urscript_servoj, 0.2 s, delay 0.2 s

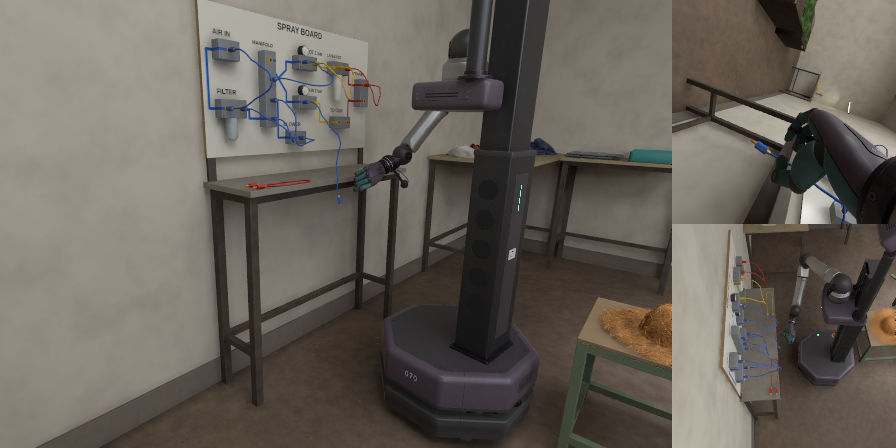R joints 53 105 33 104 48 21 106, 391 152 743, 71 51 -48, -61 79 -8, 13, tips 17 27 106, 18 67 107, 6 43 74, -10 40 66, -21 39 60. Torso joints 795. Base. Camera -649 1198 996, 71 -66 -25, -68 -74 2
servoj([0.9291, 1.8319, 0.5726, 1.8105, 0.8460, 0.3662, 1.8416])
rq_move(222)
set_thumb([0.017, 0.027, 0.106])
set_index([0.018, 0.067, 0.107])
set_middle([0.006, 0.043, 0.074])
set_ring([-0.010, 0.040, 0.066])
set_little([-0.021, 0.039, 0.060])
set_torso([0.795])
set_base([0.000, 0.000, 0.0000])

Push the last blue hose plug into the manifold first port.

servoj([0.8003, 1.8379, 0.6018, 1.7150, 0.9219, 0.3643, 2.0088])
rq_move(220)
set_ring([-0.010, 0.040, 0.065])
set_base([0.000, 0.000, -0.0001])
